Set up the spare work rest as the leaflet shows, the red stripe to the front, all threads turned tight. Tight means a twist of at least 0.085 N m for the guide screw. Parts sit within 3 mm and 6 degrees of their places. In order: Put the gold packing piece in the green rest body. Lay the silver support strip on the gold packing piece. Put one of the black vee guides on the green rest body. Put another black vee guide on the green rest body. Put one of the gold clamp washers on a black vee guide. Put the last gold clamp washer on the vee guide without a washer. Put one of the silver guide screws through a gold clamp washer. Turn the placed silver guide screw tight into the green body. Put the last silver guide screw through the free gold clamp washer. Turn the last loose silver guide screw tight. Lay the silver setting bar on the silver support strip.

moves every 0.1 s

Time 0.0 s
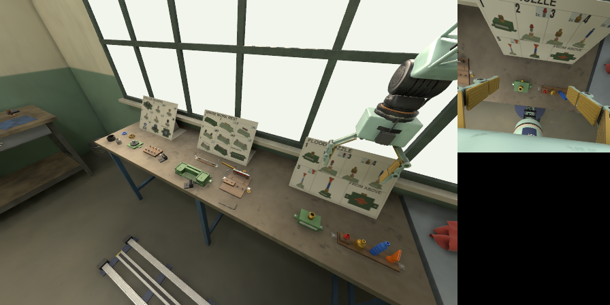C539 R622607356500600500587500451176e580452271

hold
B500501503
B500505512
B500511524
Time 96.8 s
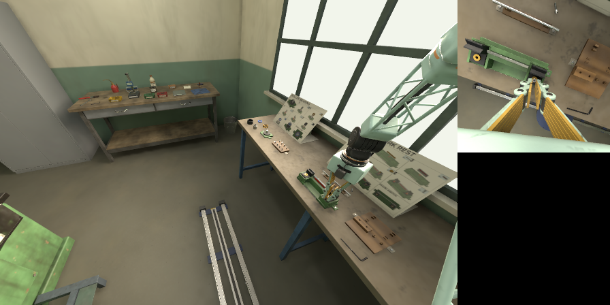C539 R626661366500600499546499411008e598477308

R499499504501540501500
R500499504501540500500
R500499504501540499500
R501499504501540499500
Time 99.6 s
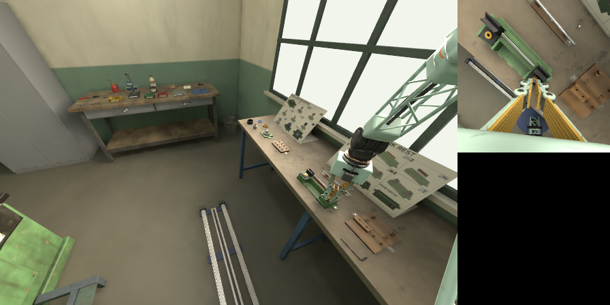C539 R627660365500600500577500437007e599477308

R498500503500540500500
R498500504500541500500
R499500504501541501500
R499500504501540501500
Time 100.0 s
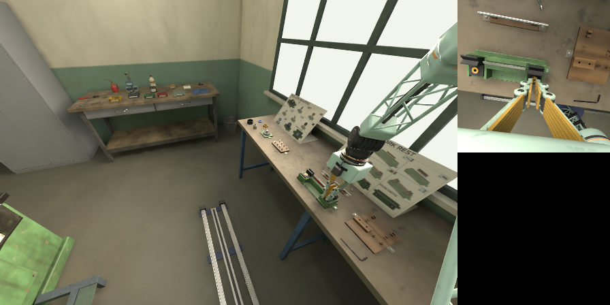C539 R626660366500600499526499403007e598477309

R500500504501540500500
R501500504501541499500
R502500504501540499500
R502500503501535500500
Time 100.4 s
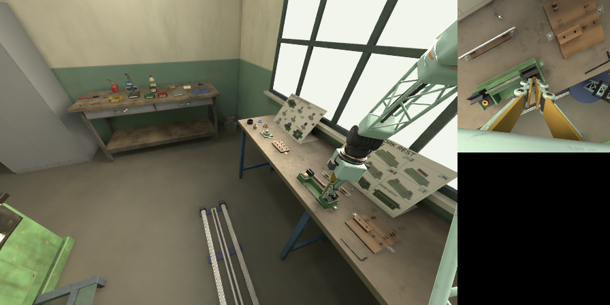C539 R626660368500600499466499406007e597478310

R502500502501527500510
R501500501501511500505
R500500499501493500500
R500500498501477500500
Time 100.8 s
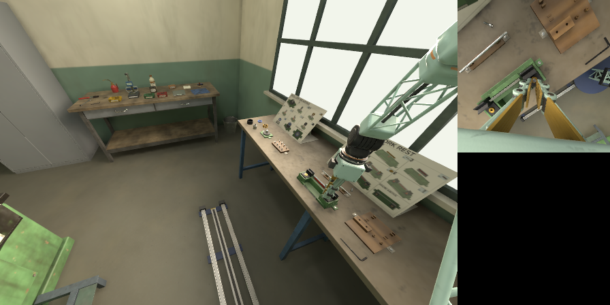C539 R626660368499600500460500408013e598478310

R499500496500465500500
R499500495500460500500
R499500495500460500500
R501500495500460500500
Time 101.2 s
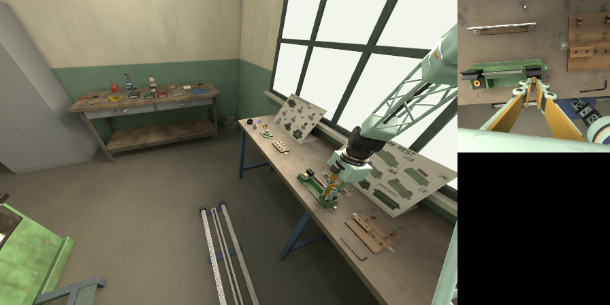C539 R626660366499600500519500402013e598477309

R501500496500460500500
R502500497500460500500
R503500497500460500500
R503500497500460500500
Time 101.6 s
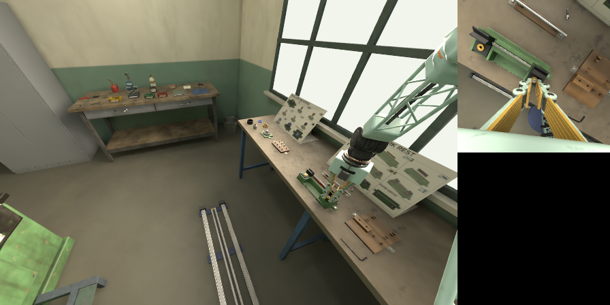C539 R627661365499600500572500431013e598477308

R503500498500464500500
R503500498500471500500
R502500499500485500487
R499500500500504499500
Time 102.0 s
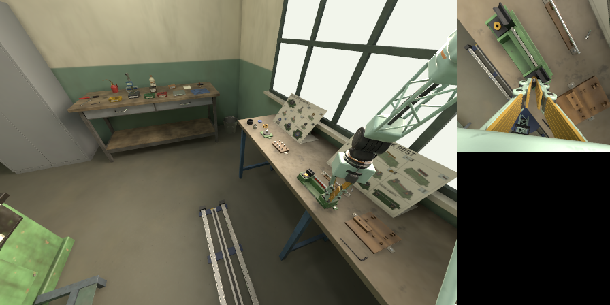C539 R627660364499600500591501459011e599477308

R498500502500521499500
R498500502500533500500
R497500503500539501500
R498500504500541501500
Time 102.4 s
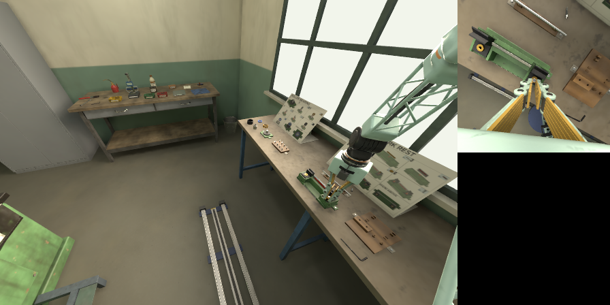C539 R626661365500600499566499425008e598477308

R498500504501541500500
R499500504501541500500
R500500504501541500500
R501499504501540501500
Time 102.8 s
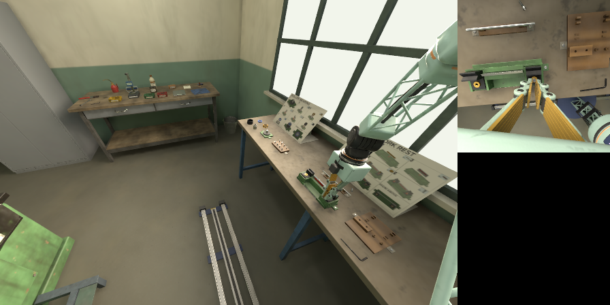C539 R625661367500600499509499400008e597478309

R501499504501540500500
R502500504501538499500
R502500503501531499500
R502499502501521500500
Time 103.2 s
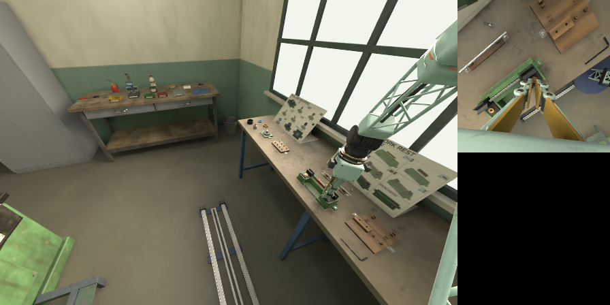C539 R626661369499600500452499412008e597478310

R501499501501510500500
R501500500500503499500
hold
hold
